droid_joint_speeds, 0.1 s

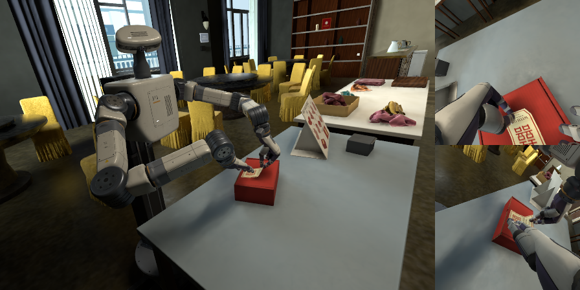R joints 51 43 -49 100 85 -81 -42, 511 -158 131, 0 -8 -100, 7 99 -8, 30, tips 56 104 74, 27 143 97, 4 153 102, -17 145 98, -40 123 85. L joints 75 16 -79 79 59 -92 76, 588 31 126, -37 -6 -93, -89 -26 37, 0, tips 16 -39 124, 17 -49 125, 6 -45 63, -10 -43 56, -22 -41 51. Torso joints 694. Base. Camera 787 -788 597, -41 82 -40, 91 42 -8

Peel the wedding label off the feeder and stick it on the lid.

[0.00, 0.00, 0.00, 0.00, 0.00, 0.00, 0.00, 0.69, 0.000, 0.000, 0.000, 0.000, 0.000, 0.000, 0.000, 0.000, 0.000, 0.000, 0.000, 0.000, 0.000, 0.000, 0.000, 0.00, -0.01, 0.00, -0.05, 0.00, 0.02, -0.03, 1.00, 0.000, 0.000, 0.000, 0.000, 0.000, 0.000, 0.000, 0.000, 0.000, 0.000, 0.000, 0.000, 0.000, 0.000, 0.000, 0.000, 0.000, 0.000, 0.00]
